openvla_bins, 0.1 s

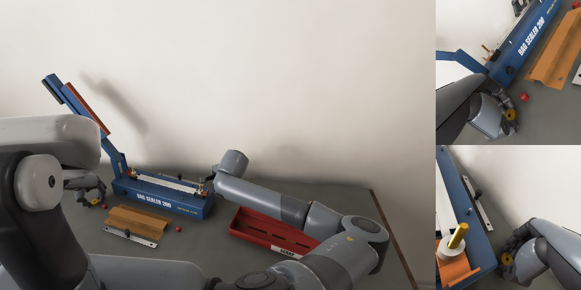R 9 153 949, 2 80 59, -22 -58 79, 21, tips 17 28 123, 25 66 124, 6 65 124, -13 40 66. L -415 188 909, 0 78 62, -73 43 -53, 20, tips 16 -28 124, 25 -64 125, 6 -64 125, -13 -40 66. Camera 673, -2 -84 -55

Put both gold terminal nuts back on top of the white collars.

128 128 128 128 128 128 10 128 128 128 128 128 128 128 128 128 128 128 128 128 128 128 128 128 128 10 128 124 127 127 129 127 128 130 127 128 128 127
